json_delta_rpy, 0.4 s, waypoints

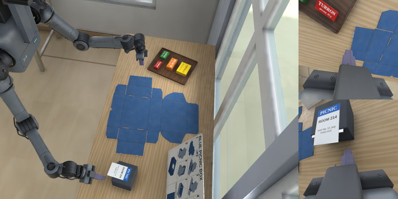R 563 -486 817, 70 15 -69, 1 -98 -21, 0. L 643 303 902, 10 1 -99, 6 -100 0, 0. Base. Camera 834 -971 2324, -5 57 -82, 99 16 4

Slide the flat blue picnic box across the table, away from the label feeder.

{"right": {"position": {"x": 35.3, "y": -6.5, "z": -12.0}, "rotation": {"roll": -0.1, "pitch": -0.3, "yaw": 0.2}}, "left": {"position": {"x": 0.7, "y": 0.5, "z": 0.4}}, "base": {"forward": 0.2, "left": 0.1, "turn_left": 0.0}}
